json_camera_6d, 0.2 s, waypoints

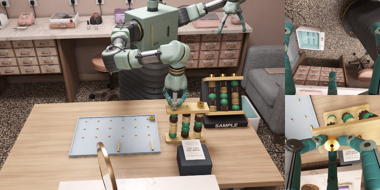R 137 38 1146, 2 84 55, 78 33 -53, 24, tips 0 -21 146, 16 11 145, -17 10 146. L 486 -376 1516, 2 84 54, -78 35 -52, 142, tips 0 82 147, 71 -41 147, -71 -41 147. Base. Camera 859, -2 -84 -54
{"right": {"position": [0.137, 0.038, 1.146], "rotation": [0.622, -0.438, 0.649, 0.783, 0.326, -0.530], "gripper": 0.024, "thumb": [0.000, -0.021, 0.146], "index": [0.016, 0.011, 0.145], "middle": [-0.017, 0.010, 0.146]}, "left": {"position": [0.486, -0.376, 1.516], "rotation": [0.624, 0.417, -0.661, -0.781, 0.351, -0.516], "gripper": 0.142, "thumb": [0.000, 0.082, 0.147], "index": [0.071, -0.041, 0.147], "middle": [-0.071, -0.041, 0.147]}, "base": [0.000, 0.000, 0.000]}

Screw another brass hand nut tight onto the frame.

{"right": {"position": [0.136, 0.037, 1.145], "rotation": [0.029, -0.547, 0.837, 0.999, 0.002, -0.033], "gripper": 0.037, "thumb": [0.000, -0.027, 0.146], "index": [0.023, 0.014, 0.146], "middle": [-0.023, 0.014, 0.146]}, "left": {"position": [0.486, -0.376, 1.517], "rotation": [0.624, 0.416, -0.661, -0.781, 0.352, -0.516], "gripper": 0.142, "thumb": [0.000, 0.082, 0.147], "index": [0.071, -0.041, 0.147], "middle": [-0.071, -0.041, 0.147]}, "base": [0.000, 0.000, 0.001]}
